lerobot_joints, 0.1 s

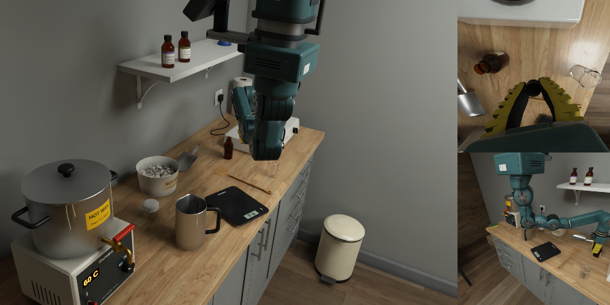R joints 52 6 64 36 0 -105 -160, 240 -404 129, 1 0 -100, -95 -31 -1, 20. Torso joints 607. Base. Camera -356 1047 890, 38 -80 -47, -88 -46 8
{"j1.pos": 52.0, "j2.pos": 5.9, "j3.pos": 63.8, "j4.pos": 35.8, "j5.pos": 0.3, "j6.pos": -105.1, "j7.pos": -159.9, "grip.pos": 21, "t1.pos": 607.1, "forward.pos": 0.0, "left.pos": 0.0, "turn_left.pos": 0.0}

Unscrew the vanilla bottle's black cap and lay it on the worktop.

{"j1.pos": 53.8, "j2.pos": 1.4, "j3.pos": 62.9, "j4.pos": 37.4, "j5.pos": 0.3, "j6.pos": -101.8, "j7.pos": -160.2, "grip.pos": 5, "t1.pos": 607.1, "forward.pos": 0.0, "left.pos": 0.0, "turn_left.pos": 0.0}
